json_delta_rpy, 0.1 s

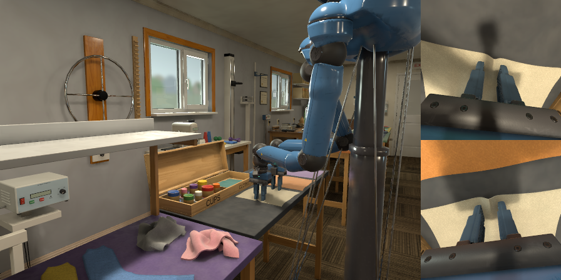R 237 -260 14, 0 0 -100, -93 37 0, 25. L 313 -74 14, 0 0 -100, 93 -37 0, 25. Base. Camera 236 1239 441, 23 -97 -12, -97 -23 -1

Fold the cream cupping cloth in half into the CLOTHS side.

{"right": {"grip": 0.24}, "left": {"position": {"x": 0.2, "y": -0.3, "z": 0.0}, "rotation": {"roll": -0.1, "pitch": 0.4, "yaw": 0.0}, "grip": 0.23}}
